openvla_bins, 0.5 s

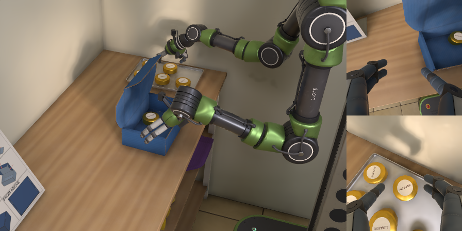R -12 -249 2106, -19 34 92, 96 -13 24, 81, tips 0 -50 145, 12 49 146, -12 49 146. L -60 55 1511, -61 50 62, 56 -28 78, 71, tips 0 45 145, 12 -44 147, -12 -44 146. Base. Camera 1094, 4 -81 -59

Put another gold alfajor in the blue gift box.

127 150 144 128 128 128 115 128 139 128 128 117 128 128 118 128 128 128 128 128 128 128 145 128 128 128 128 128 128 128 128 128 128 128 128
